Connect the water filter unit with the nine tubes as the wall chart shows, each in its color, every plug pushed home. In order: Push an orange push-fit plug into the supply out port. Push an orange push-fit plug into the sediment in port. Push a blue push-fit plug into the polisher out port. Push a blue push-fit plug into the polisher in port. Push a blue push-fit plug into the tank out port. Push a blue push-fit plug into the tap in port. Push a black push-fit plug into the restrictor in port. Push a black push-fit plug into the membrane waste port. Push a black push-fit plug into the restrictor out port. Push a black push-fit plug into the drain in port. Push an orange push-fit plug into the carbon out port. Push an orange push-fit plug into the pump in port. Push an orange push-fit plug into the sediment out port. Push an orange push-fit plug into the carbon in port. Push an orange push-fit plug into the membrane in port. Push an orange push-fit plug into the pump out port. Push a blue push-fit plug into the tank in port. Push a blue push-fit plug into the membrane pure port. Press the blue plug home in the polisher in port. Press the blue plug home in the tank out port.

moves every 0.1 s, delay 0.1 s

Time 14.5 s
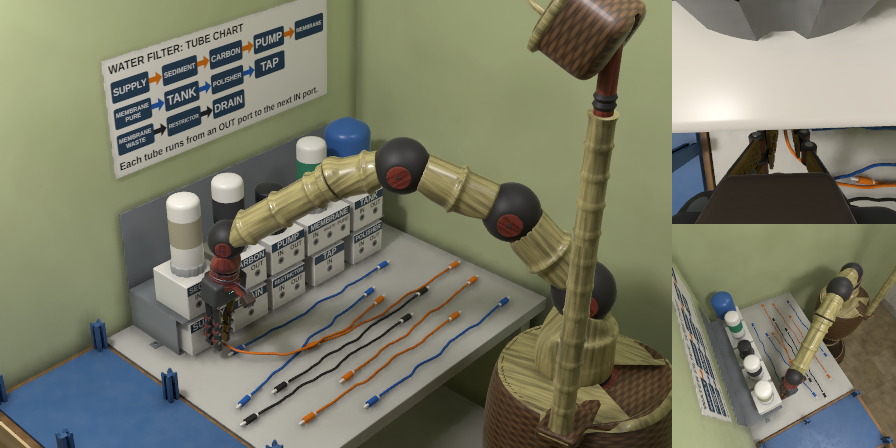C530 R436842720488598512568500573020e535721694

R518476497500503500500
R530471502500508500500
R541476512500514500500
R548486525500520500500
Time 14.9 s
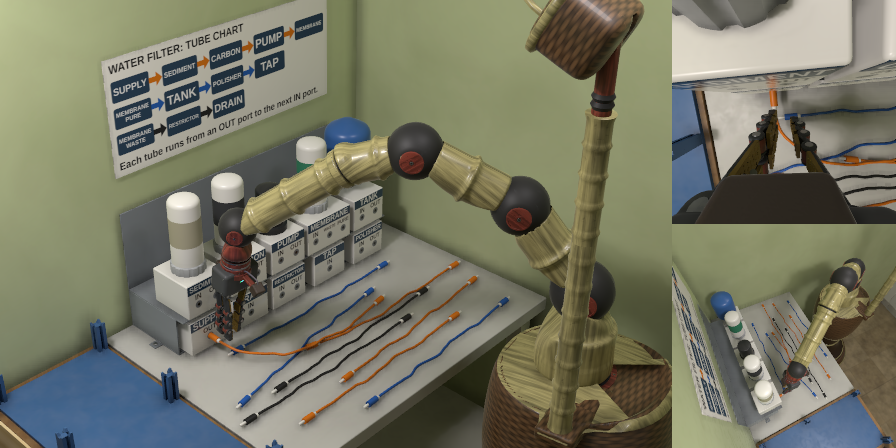C530 R444833720488598513574500567020e542713693

R553495533500524499500
R553497535500525499500
R554497535500525499500
R554496535500525499500
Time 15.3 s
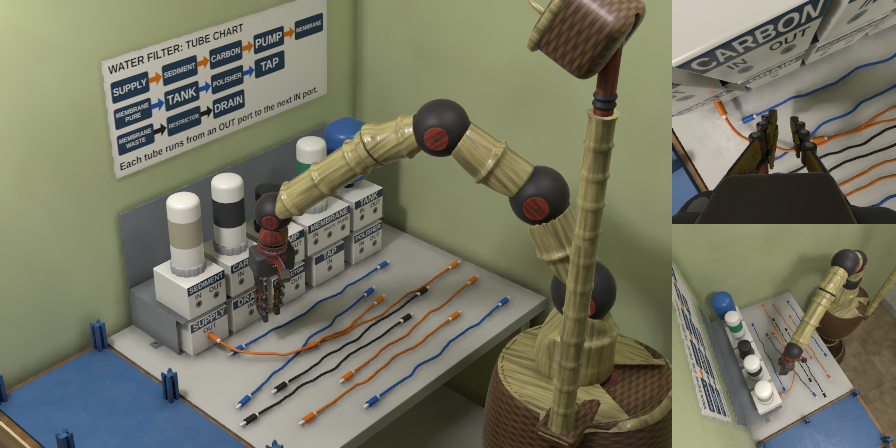C530 R466831733493598516592500539020e553703697

R554496534500525499500
R554497534500525499500
R554498535501525499500
R553499535501525499500
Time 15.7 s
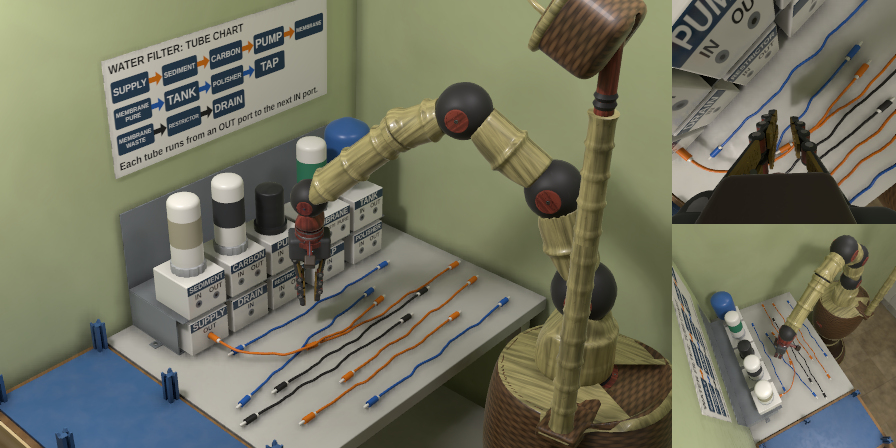C530 R488830748499599517600500503020e564697702

R554500535500525499500
R554501535500525499500
R552502535501524499500
R551504533501524499500
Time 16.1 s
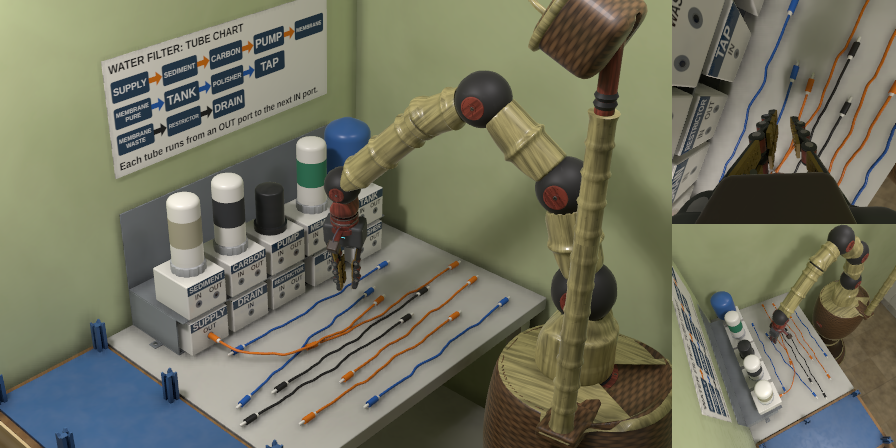C530 R510830762505599516595500467020e574693708

R545504529501521499500
R536503523500517499500
R523501515500511500500
R511500507
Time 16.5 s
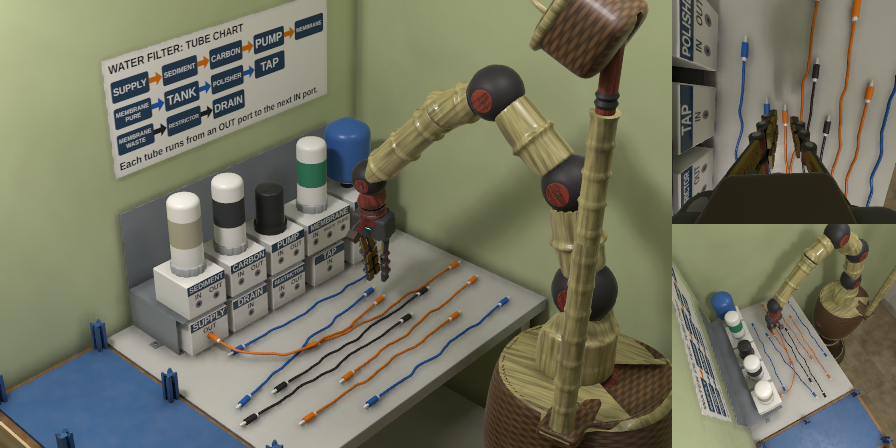C530 R527832773510599513582500443020e580693714

R503499501501501499500
hold
hold
hold
